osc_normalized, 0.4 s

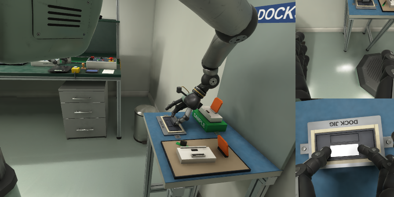R 528 -192 39, -37 44 -82, 78 63 -1, 46, tips 0 -33 145, 23 82 143, 0 30 146, -23 82 143. L 349 352 263, 46 -69 -55, -83 -56 0, 126, tips 0 76 145, 23 -74 147, 0 -74 147, -23 -74 147. Base. Camera -137 -392 425, 81 43 -40, 50 -87 7

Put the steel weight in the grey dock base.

[0.003, 0.003, -0.013, -0.004, -0.011, 0.014, 0.52, 0.000, 0.000, 0.000, 0.000, 0.000, 0.000, 0.000, 0.000, 0.000, 0.000, 0.000, 0.000, 0.000, 0.000, 0.000, 0.000, 0.000, 0.000, -1.00, 0.000, 0.000, 0.000, 0.000, 0.000, 0.000, 0.000, 0.000, 0.000, 0.000, 0.000, 0.000, 0.000, 0.000, 0.000]
